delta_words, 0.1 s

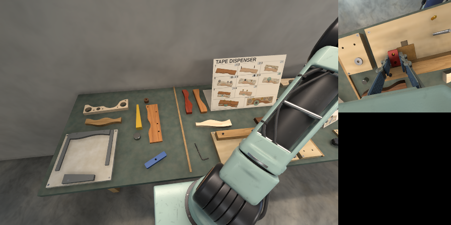R 530 631 347, 1 99 -15, -99 -1 -11, 29. Base. Camera 680, 0 78 62, 100 0 0

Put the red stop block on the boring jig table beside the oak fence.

R down 3 tipaway 0 close 14 B500500500
